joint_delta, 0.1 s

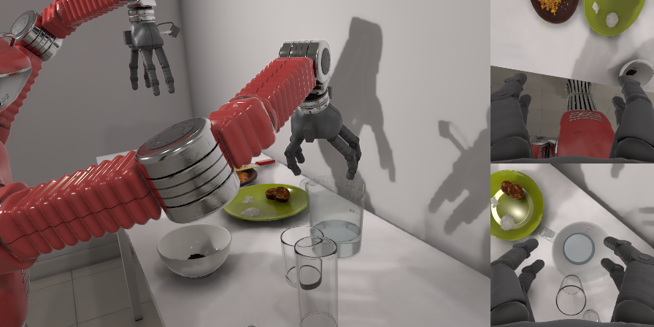R joints 130 49 -98 78 -76 80 -92, 693 -311 185, 34 20 -92, 52 -85 0, 95, tips 18 -57 147, 18 54 147, -18 54 147, -18 -54 147. L joints 158 20 -109 77 -43 103 -36, 504 94 340, 0 0 -100, 0 -100 0, 126, tips 18 74 147, 18 -74 147, -18 -74 147, -18 74 147. Torso joints 210. Camera 127 -946 483, 49 81 -32, 84 -53 -8

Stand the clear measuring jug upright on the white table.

R512501490544463477634484t500507500i500489500m500488500r500511500
